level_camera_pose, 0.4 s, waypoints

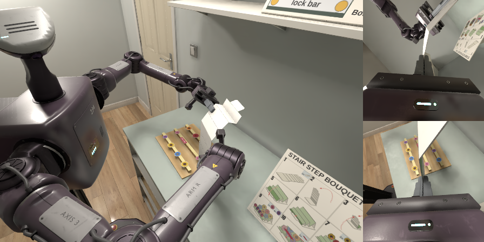R 84 557 525, -17 65 74, 98 3 20, 0. L 105 418 638, 21 -1 -98, 74 66 15, 1. Base. Camera 787, -2 59 81, 100 4 0
R521639381483565574598503520000 L526604410521499402574566515001 B500500500

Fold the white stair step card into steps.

R520636381483564575598503520000 L518601408520500402595526519000
